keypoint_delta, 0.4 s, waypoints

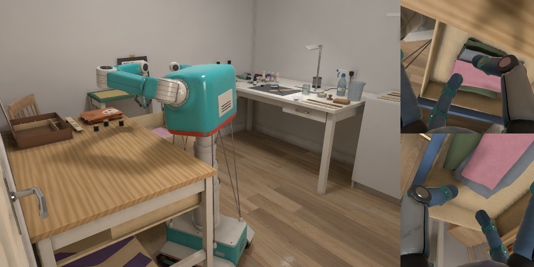R -214 497 2019, -17 98 -10, -89 -19 -42, 34, tips 0 -24 123, 96 0 108, 0 24 123, -97 0 108. L -332 443 1664, 1 100 0, -98 1 -22, 21, tips 0 17 123, 96 0 109, 0 -17 123, -96 0 108. Base. Camera 1383, -1 35 94, 100 2 0

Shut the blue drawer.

R618528562429486453445451451t500500500i500500501m500500500r500500500 L500500500496500499505500501t500500500i500500500m500501500r500500500 B500500500
